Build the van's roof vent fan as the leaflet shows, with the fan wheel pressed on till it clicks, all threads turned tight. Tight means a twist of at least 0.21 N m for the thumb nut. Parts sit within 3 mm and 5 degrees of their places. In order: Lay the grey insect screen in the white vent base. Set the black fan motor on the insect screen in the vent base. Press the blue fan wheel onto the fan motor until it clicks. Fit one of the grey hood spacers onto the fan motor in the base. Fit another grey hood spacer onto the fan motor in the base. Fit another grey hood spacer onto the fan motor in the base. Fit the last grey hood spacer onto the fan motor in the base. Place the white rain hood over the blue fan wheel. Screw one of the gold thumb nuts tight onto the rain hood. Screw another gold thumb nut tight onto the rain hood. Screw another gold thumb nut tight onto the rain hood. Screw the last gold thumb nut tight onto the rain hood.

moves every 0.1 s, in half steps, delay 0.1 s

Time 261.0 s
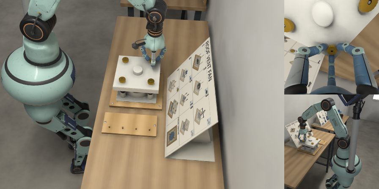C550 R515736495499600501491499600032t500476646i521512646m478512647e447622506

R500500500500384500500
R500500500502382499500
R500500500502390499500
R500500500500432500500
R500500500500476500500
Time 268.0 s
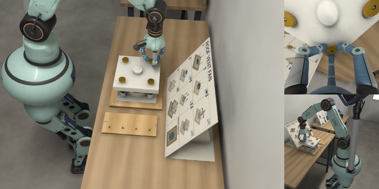C550 R515736495499600501481499598033t500476646i521512646m478512646e447623506

R500500500500382500500
R500500500502390499500
R500500500502432499500
R500500500500476500500
hold
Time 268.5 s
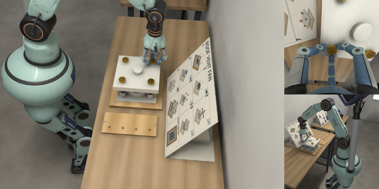C550 R515736495499600500408499540033t500476646i521512646m478512646e447623506

hold
Rt500505500i496498500m504498500
hold
R500500500500502500500i496498500m504498500
R500500500500510500500t500505500i496498500m504498500
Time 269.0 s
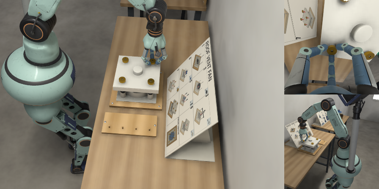C550 R515736495499600500408499539026t500480646i519510647m481511647e447623506

R500500500500550500500t500505500i500501500m501500500
R500500500497592499500t500501500i499500500
R500500500497612499500t500503498i493497497m506495497
R498500501498618501500t500507496i487493494m511492494
R498500501500618500500t500510495i484492492m514490492
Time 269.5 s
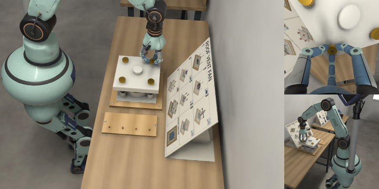C550 R515736495500600500455500589023t500482647i518510647m483510647e447622506

R500500500500618500500m513492493
R500500500498618501500t500510495m512493494
R500500500498618501500i486493493m512494494
R500500500497618499500
R500500500497618499500
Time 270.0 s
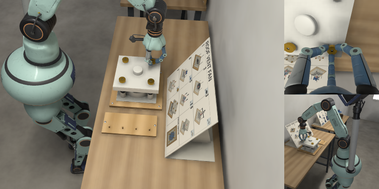C550 R515736495499600500561501579021t500482646i517509646m484509646e447623506

R501500502498618501500
R503500501498620501500
R502500499497620499500
R502500499497618499500
R502500499499618498500
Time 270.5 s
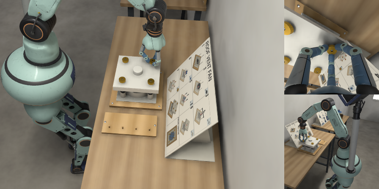C550 R515736495499600499598501480021t500482646i517508646m484509646e447623506

R502500499499618498500
R502500499498618501500
R502500499498618501500
R502500499497616499500
R502500499497618499500
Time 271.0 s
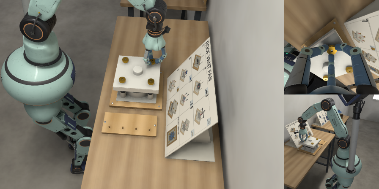C550 R515736495499600500524500403021t500482646i517508646m484508646e447623506

R501500497498620501500
R501500497498620501500
R501500497497616499500
R499500498497618499500
R499500498498618501500
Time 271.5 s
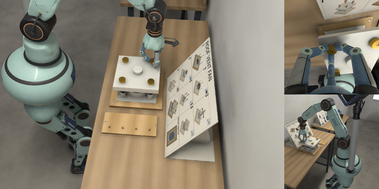C550 R515736495499600500423500436021t500482646i517509646m483509646e447623506

R499500498498608501500
R499500498498568501500
R499500498500524500500
hold
hold
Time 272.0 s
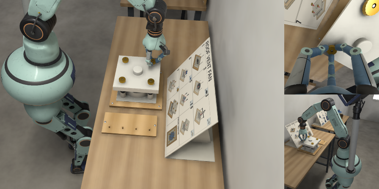C550 R515736495499600500400499495021t500482646i517509646m483509646e447623506

Rt500506498i493496497m506497498
Rt500501500i500499500m501500500
R499500498500498500500t500498500i502501500m498501500
R499500498500490500500t500496500i503502500m497502500
R499500498500450500500
R500500500500406500500
R500500500502388499500
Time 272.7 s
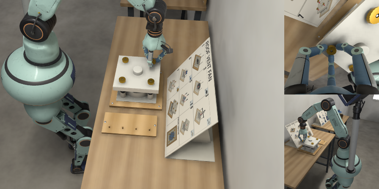C550 R515736495499600500405499469029t500478646i520511646m480511646e447623506

R500500500502384499500t500499500i501501500
R500500500502382499500t500498500m499501500
R500500500502380499500
R500500500502382499500
R500500500502382499500
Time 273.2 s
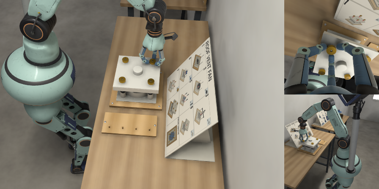C550 R515736495500600500486500401032t500476646i521512646m479511646e447622506

R500500500500382500500
R500500500500382500500
R500500500502382499500
R500500500502380499500
R500500500500382500500
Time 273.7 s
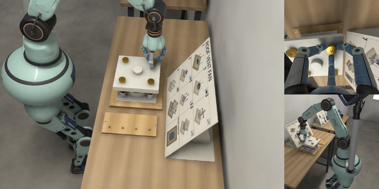C550 R515736495500600501583500445032t500476646i521512646m479512646e447622506

R500500500500384500500
R500500500501380502500
R500500500501382502500
R500500500502382499500
R500500500502382499500
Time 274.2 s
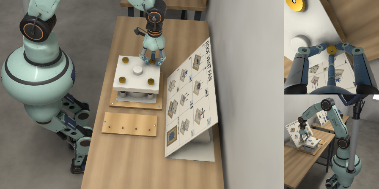C550 R515736495500600500586500551032t500476646i521512646m479512646e447622506

R500500500500382500500
R500500500500380500500
R500500500500382500500
R500500500500382500500
R500500500500382500500
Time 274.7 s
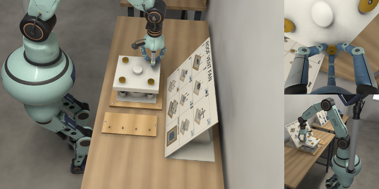C550 R515736495500600500492500600032t500476646i521512646m479512646e447622506

R500500500500380500500
R500500500500382500500
R500500500500390500500
R498500501500434500500
R498500501500476500500
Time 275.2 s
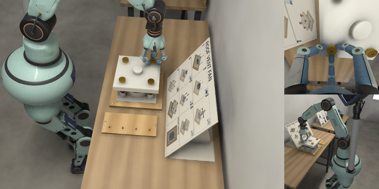C550 R515736495500600499410500543032t500476646i521512646m479512646e447622506

hold
hold
Rt500505500i496498500m504498500
R500500500500502500500
Ri496498500m504498500
R500500500500508500500t500505500i496498500m504498500
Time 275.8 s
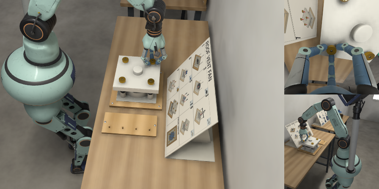C550 R515736495500600499408501539026t500479646i519511646m481511647e447622506

R500500500500544500500t500501500i499500500m502500500
R500500500499582498500t500504498i494497497m506496497
R500500500499600498500t500508496i488494494m511492494
R500500500500606500500t500511495i486493493m513490492
R502500499500606500500m512490493
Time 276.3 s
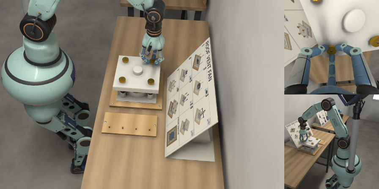C550 R515736495501600499439501580022t500481646i517509646m484511647e446622507

R502500499500606500500
R502500499499606498500t500509496
R502500499499606498500
R502498499500604500500
R502498499500606500500m510489494
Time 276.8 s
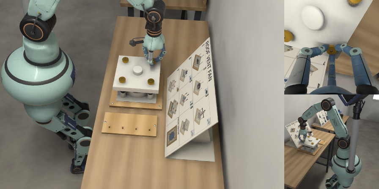C550 R515736495501600499535500594021t500481646i516509646m484511646e447622507

R502500499499606498500
R502500499499606498500
R502500499500604500500
R501500497500606500500
R499500498499606498500
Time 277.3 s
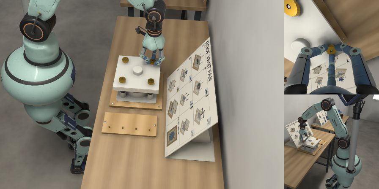C550 R515736495500600499598500521021t500481646i516509646m484510646e447622507

R500500500499606498500
R500500500500604500500
R500500500500596500500
R500500500499560498500
R500498500499522498500t500511495i489494494
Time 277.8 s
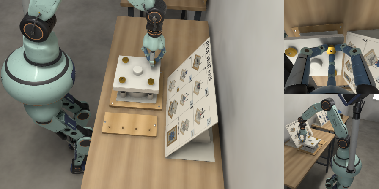C550 R515736495500600500573500431021t500481646i515509646m483509646e447622506

R500498500500504500500t500509496i492495496m509491495
Rt500507497i494496497m506492496
R500500500500502500500t500509496i492494495m509490494
R500500500500516500500t500514493i485491491m515487490
R500500500500530500500t500515493m516487490
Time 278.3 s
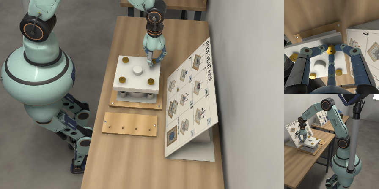C550 R516736495500600500565500424022t500481646i516509646m483509646e447622506

R500498500500536500500
R498498501500536500500t500515493m516487490
R500498500500536500500
R500498500500538500500
R500498500499538498500i485491492m515486490
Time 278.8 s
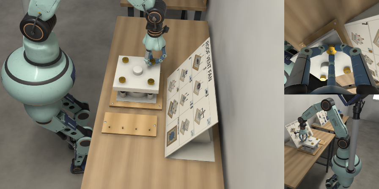C550 R515736495500600500538500407021t500481646i515509645m484509646e447623506

R501498502499538498500t500516492i484490490m516485488
R501498502500538500500t500518491i481489489m519483487
R501498502500538500500t500520489i479488486m521482484
R501498502498538501500t500521489i477487486m521481484
R501498502498536501500
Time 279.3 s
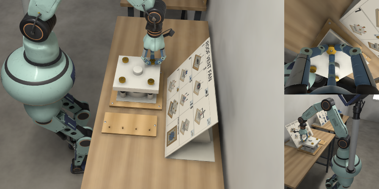C550 R515737495500600500503500400020t500481646i516508645m484510646e447622506

R501498502500526500500i477488485m520479484
R503498501500518500500
R503498501500514500500
R503498501499512498500
R503498501499512498500i476490486m519477484
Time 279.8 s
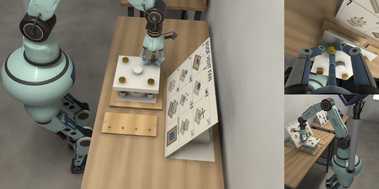C550 R515737495499600500480500402020t500481646i516507646m485511646e447623506

R503498501500514500500
R503498501500514500500
R503498501500514500500
R500500500500496500500i476491486m518476483
hold
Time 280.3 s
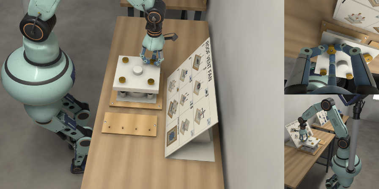C550 R515737495500600500468500405020t500481646i517507646m485511646e447622506

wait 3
Rt500513494i485494493m514489492
R501498502t500502499i497499499m502497499
Rt500498500i501501500m498501500
R500494500t500496500i503502500m496500500
R500480500t500492500i506504500m492502500
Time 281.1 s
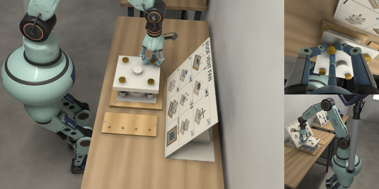C550 R515736495500600500473500404024t500479646i518508646m484512646e447622506

R500466500t500479500i519512500m480509500
R490452501500500494500t500478500i520513500m479511500
R478444503498500486500
R464444505497500476500t500493500
R454448506497500470500
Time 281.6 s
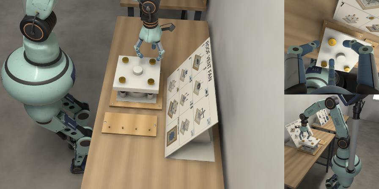C550 R512725496508600499473501404071t500456646i538521646m462522646e438617508

R447448506496500468500i501501500
R450450507496500468500
R452452507495500470500
R456456506495500472500
R466466504497500478500
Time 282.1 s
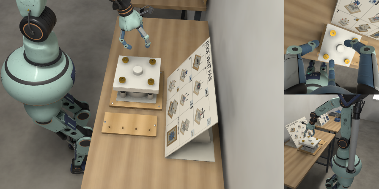C550 R499711497538593495474506404075t500455646i539523646m460523646e407608512

R478478503498500486500
R490490501
hold
R502500499
hold
